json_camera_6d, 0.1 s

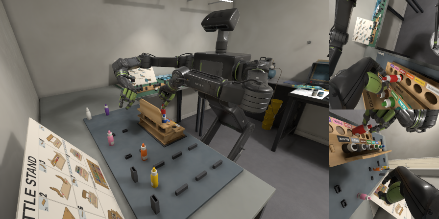R -194 -17 751, -30 94 -14, 85 20 -48, 12, tips 15 28 124, 16 66 126, 7 43 74, -10 40 66, -21 39 60. L -5 -21 840, -41 85 34, 12 41 -90, 6, tips 15 -31 124, 16 -60 125, 7 -45 63, -11 -42 56, -22 -42 51. Base. Camera 1283, -1 -91 -42
{"right": {"position": [-0.194, -0.017, 0.751], "rotation": [0.423, 0.259, 0.868, 0.855, 0.204, -0.477], "gripper": 0.012, "thumb": [0.015, 0.028, 0.124], "index": [0.016, 0.066, 0.126], "middle": [0.007, 0.043, 0.074], "ring": [-0.010, 0.040, 0.066], "little": [-0.021, 0.039, 0.060]}, "left": {"position": [-0.005, -0.021, 0.840], "rotation": [0.906, 0.328, 0.266, 0.116, 0.412, -0.904], "gripper": 0.006, "thumb": [0.015, -0.031, 0.124], "index": [0.016, -0.060, 0.125], "middle": [0.007, -0.045, 0.063], "ring": [-0.011, -0.042, 0.056], "little": [-0.022, -0.042, 0.051]}, "base": [0.000, 0.000, 0.000]}

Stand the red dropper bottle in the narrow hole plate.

{"right": {"position": [-0.223, 0.018, 0.730], "rotation": [0.441, 0.334, 0.833, 0.817, 0.236, -0.526], "gripper": 0.012, "thumb": [0.016, 0.027, 0.124], "index": [0.016, 0.066, 0.126], "middle": [0.007, 0.044, 0.074], "ring": [-0.010, 0.040, 0.065], "little": [-0.021, 0.039, 0.059]}, "left": {"position": [-0.010, -0.015, 0.848], "rotation": [0.905, 0.330, 0.268, 0.115, 0.416, -0.902], "gripper": 0.000, "thumb": [0.016, -0.042, 0.121], "index": [0.017, -0.050, 0.122], "middle": [0.007, -0.045, 0.063], "ring": [-0.011, -0.043, 0.056], "little": [-0.021, -0.041, 0.052]}, "base": [0.000, 0.000, 0.000]}
